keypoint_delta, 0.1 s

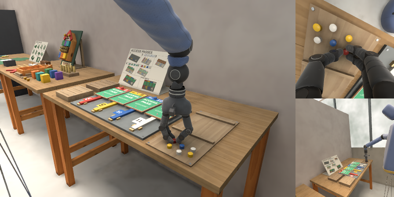R 104 428 704, 0 100 -1, -92 0 39, 6, tips 0 -16 176, 15 12 178, -15 14 178. Base. Camera 444, 0 35 94, 100 1 0

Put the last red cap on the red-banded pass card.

R500494500493500502505500498t500507497i500496498m500495498 B500500500
